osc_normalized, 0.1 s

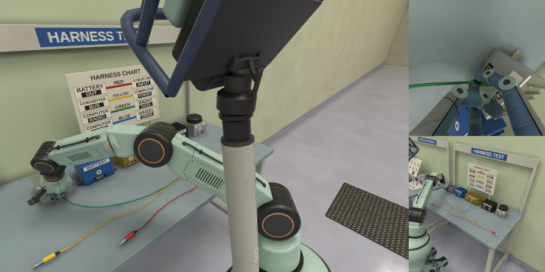R 621 395 47, 45 1 -89, 89 0 45, 15, tips 0 28 101, 10 0 146, -9 -1 146. Base. Camera -200 460 638, 61 -64 -46, -71 -70 2

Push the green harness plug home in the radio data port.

[-0.036, 0.000, 0.000, 0.000, 0.000, 0.000, 0.70, 0.000, 0.000, 0.000, 0.000, 0.000, 0.000, 0.000, 0.000, 0.000, 0.002, 0.000, -0.001]
